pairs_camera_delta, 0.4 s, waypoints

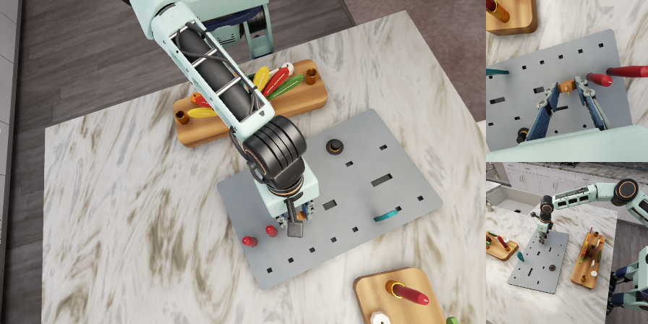R 120 123 595, 27 51 81, -90 44 3, 38. Camera 700, -17 -31 -94

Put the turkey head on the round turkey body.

position x=-53 y=-123 z=-65 rotation rx=+0.2 ry=+0.9 rz=+2.4 grip=-6
